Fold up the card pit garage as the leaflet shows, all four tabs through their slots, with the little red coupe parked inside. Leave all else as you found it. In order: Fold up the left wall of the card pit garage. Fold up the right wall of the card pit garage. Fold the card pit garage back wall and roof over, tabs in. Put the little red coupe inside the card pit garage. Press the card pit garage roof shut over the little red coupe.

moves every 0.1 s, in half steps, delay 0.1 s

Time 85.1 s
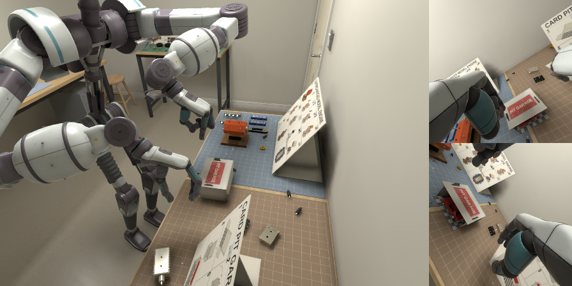C535 R468635380513592463599489508045t522525653i530591655m506591655e326596364 L484619436508600498403509522000t530446600i526441654m508446593e519544534

done
